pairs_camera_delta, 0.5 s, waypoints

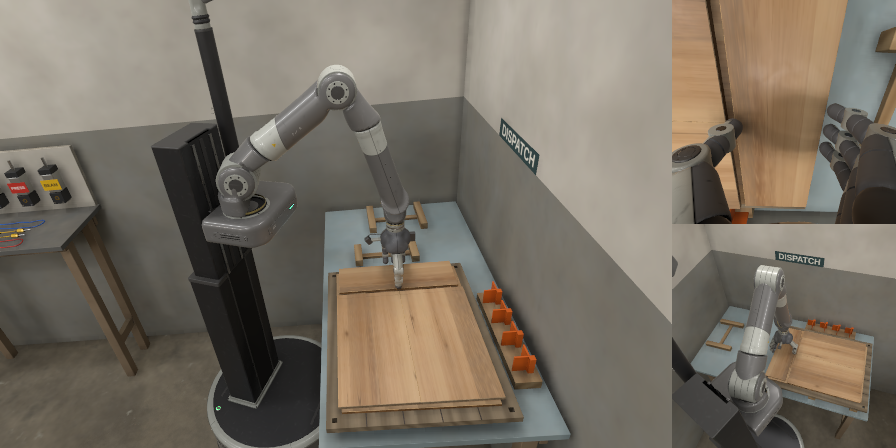R 210 159 1490, 9 84 54, 0 -54 84, 111, tips 0 -69 176, 30 65 178, 0 65 178, -30 65 178. Base. Camera 1041, -9 -84 -53

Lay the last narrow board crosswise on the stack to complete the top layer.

position x=-3 y=-34 z=-4 rotation rx=+1.1 ry=+11.3 rz=+6.1 grip=+41 thumb thumb_x=+0 thumb_y=-24 thumb_z=+0 index index_x=+0 index_y=+25 index_z=+0 middle middle_x=+0 middle_y=+25 middle_z=+0 ring ring_x=+0 ring_y=+25 ring_z=+0 | base forward=+0 left=+0 turn_left=+0.0
